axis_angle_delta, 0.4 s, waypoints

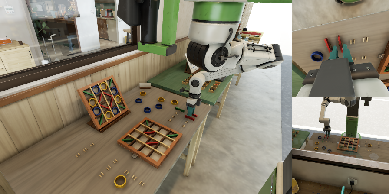R 429 -269 47, 0 0 -100, 0 100 0, 20. Base. Camera 175 571 650, 51 -70 -51, -80 -60 2

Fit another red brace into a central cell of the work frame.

position: 0.1 0.0 -2.7; rotation: -0.54 0.06 0.84 0.2
